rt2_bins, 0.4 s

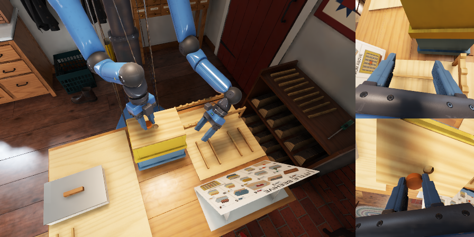R 554 -33 310, 21 7 -98, -43 90 -3, 29. L 606 198 176, 24 -67 -70, -94 3 -34, 70. Base. Camera 945 -75 921, -51 22 -83, 35 94 4

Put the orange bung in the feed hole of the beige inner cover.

0 125 150 113 131 133 135 254 128 128 128 128 128 128 65 128 128 128
